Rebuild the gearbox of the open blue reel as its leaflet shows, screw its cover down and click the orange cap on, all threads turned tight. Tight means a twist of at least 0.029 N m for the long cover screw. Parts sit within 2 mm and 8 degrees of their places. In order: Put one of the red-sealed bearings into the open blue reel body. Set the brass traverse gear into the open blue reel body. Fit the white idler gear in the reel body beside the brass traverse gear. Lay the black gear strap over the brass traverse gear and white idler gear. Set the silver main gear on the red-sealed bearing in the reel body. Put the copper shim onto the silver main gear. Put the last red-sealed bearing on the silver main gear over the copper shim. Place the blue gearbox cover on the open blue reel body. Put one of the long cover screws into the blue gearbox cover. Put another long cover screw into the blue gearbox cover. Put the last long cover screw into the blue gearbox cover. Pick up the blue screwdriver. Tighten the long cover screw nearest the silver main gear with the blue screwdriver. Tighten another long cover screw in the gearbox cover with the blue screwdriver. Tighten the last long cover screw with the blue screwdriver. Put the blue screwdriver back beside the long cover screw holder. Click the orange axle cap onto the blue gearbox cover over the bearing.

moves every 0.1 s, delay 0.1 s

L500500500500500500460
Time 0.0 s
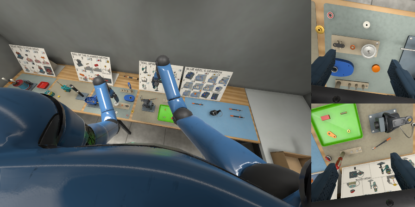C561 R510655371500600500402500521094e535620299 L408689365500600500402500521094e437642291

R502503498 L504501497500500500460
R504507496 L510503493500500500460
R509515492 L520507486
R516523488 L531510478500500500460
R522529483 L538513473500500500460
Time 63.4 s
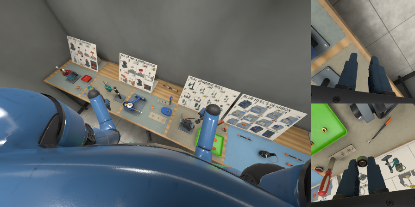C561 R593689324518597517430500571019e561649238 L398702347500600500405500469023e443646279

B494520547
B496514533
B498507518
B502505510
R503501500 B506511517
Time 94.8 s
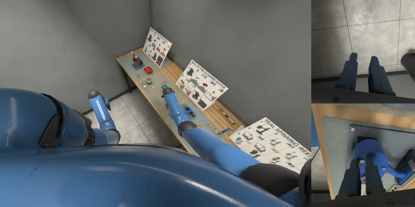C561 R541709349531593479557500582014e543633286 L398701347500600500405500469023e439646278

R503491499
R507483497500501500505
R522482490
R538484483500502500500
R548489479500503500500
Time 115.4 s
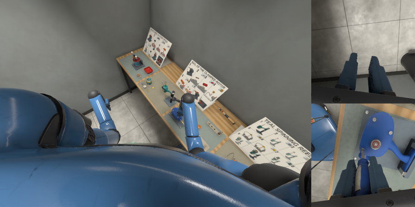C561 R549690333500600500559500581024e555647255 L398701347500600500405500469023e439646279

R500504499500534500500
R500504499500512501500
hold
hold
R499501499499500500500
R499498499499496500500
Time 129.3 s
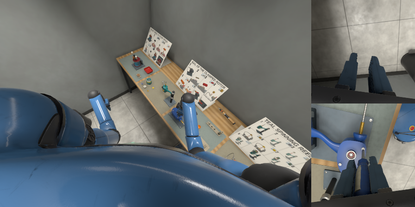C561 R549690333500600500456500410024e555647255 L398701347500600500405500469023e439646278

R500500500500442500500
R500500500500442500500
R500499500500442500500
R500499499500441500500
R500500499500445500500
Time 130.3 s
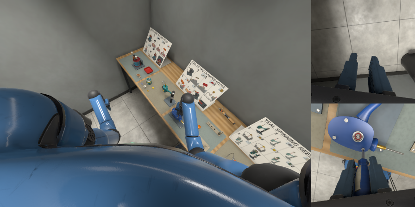C561 R549690333500600500586500449024e555647255 L398701347500600500405500469023e439646279

R500502500500559500500
R500502500500559500500
R501502500500560500500
R501502500500560500500
R501502500500560500500
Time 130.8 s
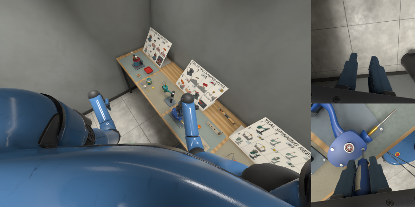C561 R549690333500600500493500400024e555647255 L398701347500600500405500469023e439646278

R501502500500559500500
R501502500500559500500
R501502500500560500500
R501502500500560500500
R501502499500560500500
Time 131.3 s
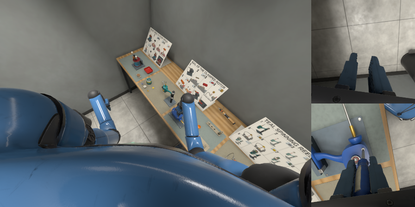C561 R549690333500600500407500462024e555647255 L398701347500600500405500469023e439646279

R501502499500560500500
R501502499500560501500
R501502499500560501500
R500502499500560500500
R500502499499560500500
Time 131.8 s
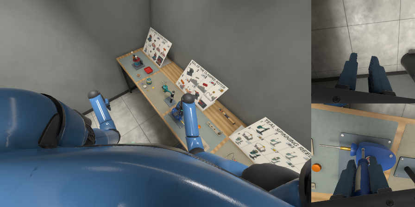C561 R549690333500600501426499567024e555647255 L398701347500600500405500469023e439646278

R500502499500559500500
R500502499500559500500
R500502499500560501500
R500502499500560501500
R499502499500559500500
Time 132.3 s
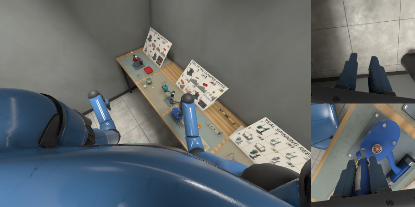C561 R549690333500600500529500596024e555647255 L398701347500600500405500469023e439646278

R499502500500555500500
R500502500500535500500
hold
R500502500500503500500
hold
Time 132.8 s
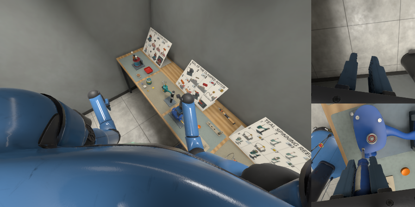C561 R549690333500600500586499551024e555647255 L398701347500600500405500469023e439646279

hold
R500500500
R500498500500497501500
R500497500500476500500
R500498499500453500500
R500499499500443500500
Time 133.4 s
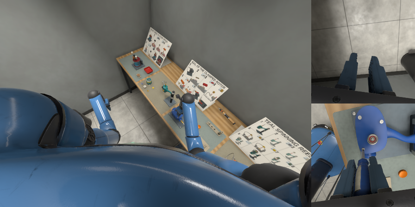C561 R549690333500600500577500563024e555647254 L398701347500600500405500469023e439646278

R501500500500442500500
R501500500500442500500
R500499500500442500500
R500499500500442500500
R500500501500441499500
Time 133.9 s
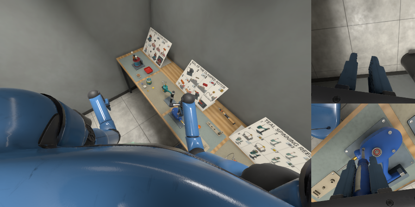C561 R549690333500600500478500598024e555647254 L398701347500600500405500469023e439646278

R500500501500442499500
R500500500500441500500
R500500500500442500500
R500499500500442500500
R500499500500441500500
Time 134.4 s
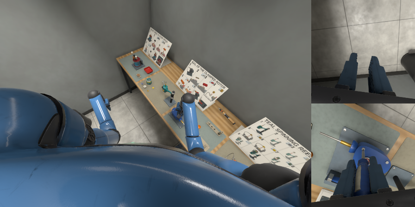C561 R549690333500600500403500523024e555647255 L398701347500600500405500469023e439646278

R500500500500442499500
R499500500500442499500
R499500500500441500500
R500499500500441500500
R500499499500442500500
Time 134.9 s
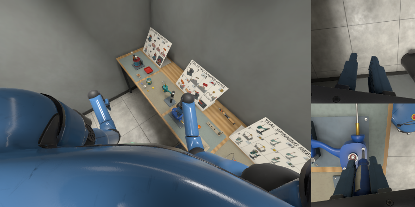C561 R549690333500600500438500422024e555647255 L398701347500600500405500469023e439646278

R500500499500442500500
R500500500500442500500
R500500500500441499500
R500499499500441499500
R499499499500442500500
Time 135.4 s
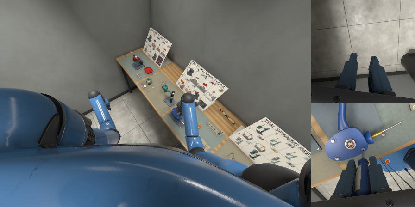C561 R549690333500600500533500405024e555647255 L398701347500600500405500469023e439646278

R500500500500446500500
R500503500500466500500
R500506500500492500500
R500504500500523500500
R500504499500548501500
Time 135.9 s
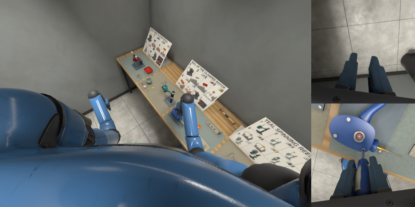C561 R549691333500600500592500462024e555647255 L398701347500600500405500469023e439646278

R500504500500558501500
R500504500500559501500
R500504500500559500500
R500504500500560500500
R501504500500560501500
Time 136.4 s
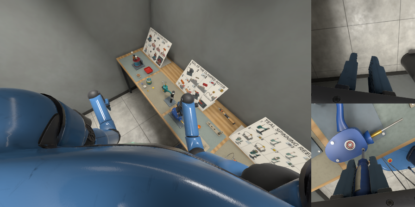C561 R549691333500600501516501401024e555647255 L398701347500600500405500469023e439646279

R501504500500559501500
R501504500500560501500
R500504500500560500500
R500504500500560500500
R501504499500559501500
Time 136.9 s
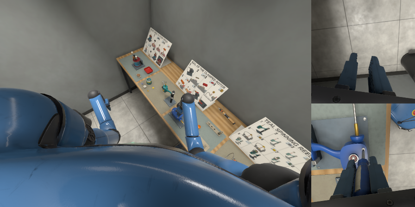C561 R549691334500600501418501443024e555647255 L398701347500600500405500469023e439646279

R501504499500560501500
R500504499499560500500
R500504499499559500500
R500504499500559501500
R500504499500560501500
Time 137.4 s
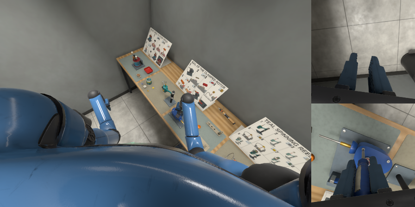C561 R549691333501600500413500549024e555647255 L398701347500600500405500469023e439646279

R500504499500560501500
R500504499500560501500
R500504499500560500500
R500504499499560500500
R500504499499560501500
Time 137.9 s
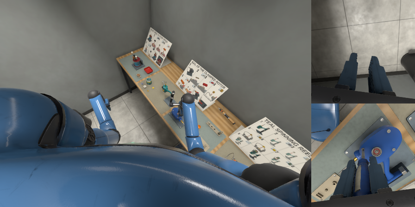C561 R549691333500600501507499600024e555647255 L398701347500600500405500469023e439646279

R500504499500559501500
R500504499500555500500
R500504499499535500500
R500504499499513500500
hold
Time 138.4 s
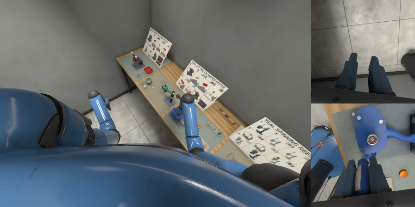C561 R549691333500600501585500552024e555647255 L398701347500600500405500469023e439646279

hold
R500500499
R500496500500497500500
R500494501500478500500
R500495502500457500500
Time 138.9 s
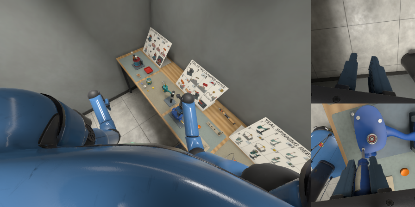C561 R549690333500600500583500556024e555647255 L398701347500600500405500469023e439646278

R499496502500447500500
R499496503500446500500
R498497504500446500500
R497497505500445500500
R497498506500445500500
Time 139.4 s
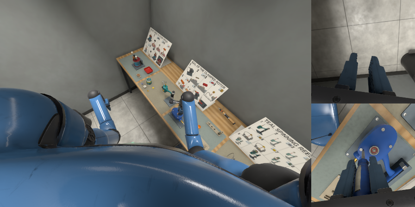C561 R548688335500600500497500600024e554647257 L398701347500600500405500469023e439646278

R497499507500446500500
R496499507500446499500
R496499507500445499500
R495500508500445500500
R495500509500446500500
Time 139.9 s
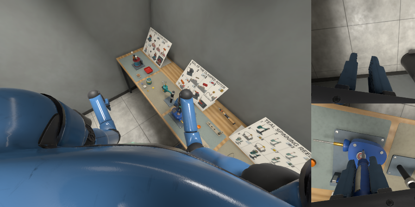C561 R546687339500600500412500547024e554646261 L398701347500600500405500469023e439646278

R495500508500446500500
R495499508500445500500
R495499508500445500500
R495500508500446500500
R495500508500446500500
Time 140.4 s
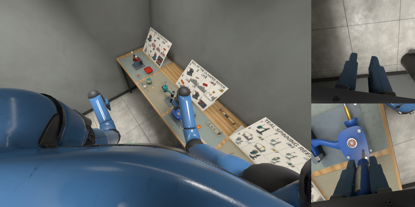C561 R543687344500600500415500447024e553644265 L398701347500600500405500469023e439646278

R495499507500445500500
R495500506500445500500
R496500506501446500500
R497501506501446500500
R497502505500445500500
